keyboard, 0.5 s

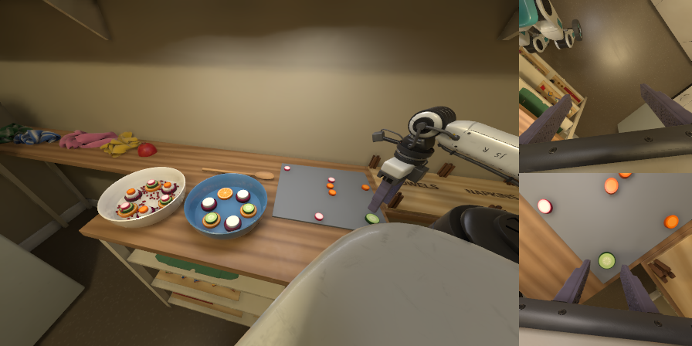R 373 403 366, 0 100 0, 86 0 51, 56. L -487 108 -220, 0 100 0, -73 0 -68, 128. Base. Head -43 38. Camera 1343, 0 61 79, 100 0 0

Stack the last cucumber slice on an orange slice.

R> d7 s2
